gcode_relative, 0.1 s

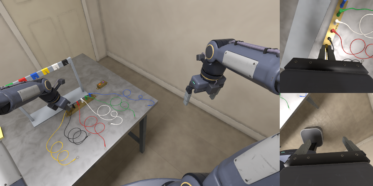R 366 -358 1069, 0 0 -100, 0 -100 0, 110. L 626 236 871, 18 -16 -97, -65 -76 1, 8. Camera 49 -21 1540, 65 -17 -74, -26 -97 0

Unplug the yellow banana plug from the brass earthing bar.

T2 G91 G1 X-0.3 Y0.3 Z6.9 A0.0 B0.0 C0.0 S0.4
